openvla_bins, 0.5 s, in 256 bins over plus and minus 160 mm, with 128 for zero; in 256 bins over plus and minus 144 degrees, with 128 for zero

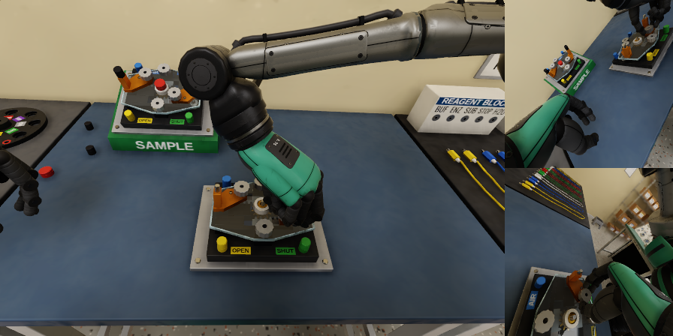R 51 63 374, -2 74 67, 90 31 -31, 22, tips 15 28 124, 24 66 125, 6 65 125, -10 40 66, -21 39 60. L -302 58 306, -6 73 68, -41 61 -68, 21, tips 15 -28 125, 24 -65 126, 6 -64 126, -10 -40 66, -22 -39 60. Base. Head -16 32. Camera 378, 6 -73 -69

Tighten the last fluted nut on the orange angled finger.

128 128 128 126 156 155 9 130 147 121 127 121 125 128 119 124 128 128 124 128 128 125 128 128 128 128 128 128 57 128 128 128 128 128 128 128 128 128 128 128 128 128 128 128 128 128 128 128 128
